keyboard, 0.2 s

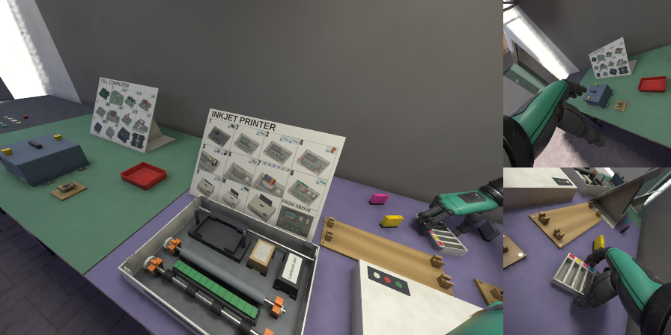R 578 410 333, -2 100 -2, -98 -1 17, 70, tips 15 4 124, 24 89 125, 6 90 126, -10 40 66, -22 40 59. L -520 65 205, -12 94 32, 32 34 -89, 96, tips 15 12 123, 21 -106 124, 4 -106 125, -13 -107 122, -28 -104 102. Base. Camera 440, 3 56 83, 100 -6 0

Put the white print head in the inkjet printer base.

R> x9 thumb 0 2 0 index 0 -4 0 middle 0 -4 0
